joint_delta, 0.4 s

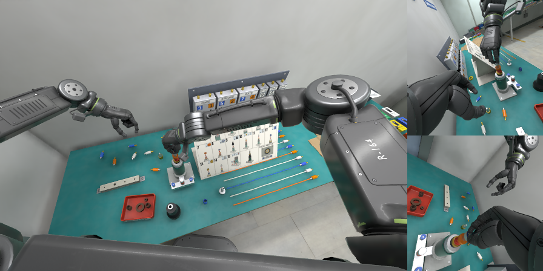R joints 92 9 -111 102 61 -37 39, 421 140 218, 4 1 -100, 34 94 2, 4, tips 13 31 105, 20 47 105, 5 47 105, -8 34 56, -18 33 50. L joints 79 72 -89 91 126 -64 -48, 465 311 256, -25 -15 -96, -50 86 -1, 17, tips 13 -19 104, 13 -60 105, 6 -36 62, -9 -34 55, -18 -33 50. Torso joints 787. Base. Head 4 52. Camera 127 7 700, 61 5 -79, 8 -100 0

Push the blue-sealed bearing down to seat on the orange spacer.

R503501502503505497499502t500501500i501503501m501503502l500500500 L501501500502500500501501t500500500i500501500m500500500r500500500l500500500 B500500500 E500500
